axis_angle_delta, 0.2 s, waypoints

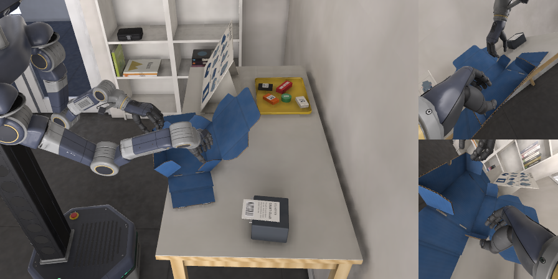R 625 -145 908, 34 2 -94, 2 100 3, 36, tips 15 21 124, 21 73 126, 4 73 125, -13 73 122, -27 75 109. L 447 23 906, 37 -22 -90, -85 31 -42, 37, tips 15 -21 124, 21 -73 126, 4 -73 125, -12 -73 122, -28 -75 109. Base. Camera 600 -1073 1768, 4 76 -65, 99 -10 -5

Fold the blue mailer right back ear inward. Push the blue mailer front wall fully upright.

right position: 0.5 0.0 -1.8; rotation: 0.06 0.34 -0.94 1.3; thumb: 0.0 -0.1 0.0; index: 0.0 0.0 0.0; middle: 0.0 0.0 0.1; ring: 0.0 0.0 0.0; little: 0.0 0.0 0.0
left position: -2.0 0.5 0.1; rotation: -0.44 -0.03 0.90 17.1; gripper: 3.7; thumb: 0.0 0.0 0.0; middle: 0.0 0.0 0.0; ring: 0.0 0.0 0.0; little: 0.0 0.1 0.0
base: 0.0 0.0 0.0
